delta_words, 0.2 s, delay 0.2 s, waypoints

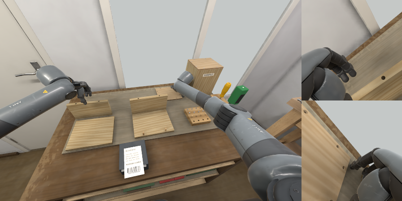R 242 544 701, 28 96 7, -9 -5 100, 69, tips 16 -13 122, 29 101 125, 6 44 75, -13 40 66. L -358 409 461, 0 100 0, 15 0 -99, 50, tips 16 -14 124, 27 -80 125, 6 -80 125, -16 -80 121. Base. Head -8 43. Camera 575, 0 68 73, 100 0 0

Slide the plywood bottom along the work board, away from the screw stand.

R down 2 tipaway 0 open 1t500500501i500504499m500501499r500500500 L down 16 near 1 tipaway 0 close 4t500496500i500503500m500503500r500503500 B500500500
